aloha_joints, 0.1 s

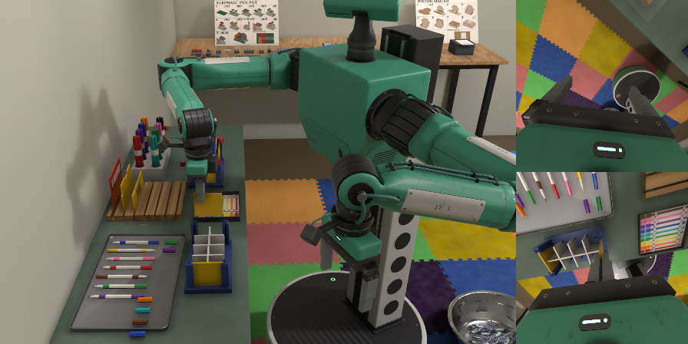R joints 90 21 -90 104 -90 89 -71, 519 -7 165, 0 0 -100, -44 -90 0, 3. L joints 131 89 -118 113 96 -101 25, 436 517 250, 0 0 -100, 0 -100 0, 110. Torso joints 590. Base. Camera 879 1067 850, -39 -79 -48, -90 44 0
[2.284, 1.550, -2.065, 1.981, 1.671, -1.765, 0.436, 1.00, 1.571, 0.366, -1.579, 1.815, -1.573, 1.561, -1.234, 0.03, 0.590, 0.000, 0.000, 0.000]

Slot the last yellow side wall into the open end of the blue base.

[2.287, 1.549, -2.062, 1.980, 1.675, -1.769, 0.437, 1.00, 1.575, 0.344, -1.588, 1.795, -1.570, 1.553, -1.276, 0.00, 0.587, 0.000, 0.000, 0.000]
